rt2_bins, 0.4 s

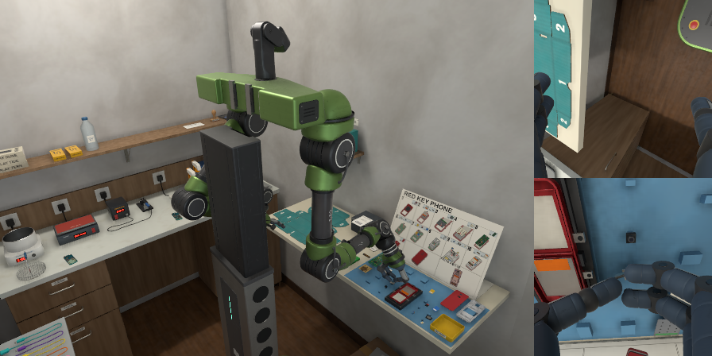R 432 -232 932, 17 4 -99, -9 100 2, 0, tips 0 -10 130, 12 10 132, -12 6 130. L 160 232 1010, 45 6 -89, -88 -13 -45, 126, tips 0 75 145, 12 -74 147, -12 -74 147. Base. Camera -585 -946 1931, 49 77 -41, 83 -55 -6

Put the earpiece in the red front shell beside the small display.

0 167 119 122 143 84 106 255 128 128 128 128 128 128 128 128 128 128 128 128 128 128 128 0 128 128 128 128 128 128 128 128 128 128 128 128
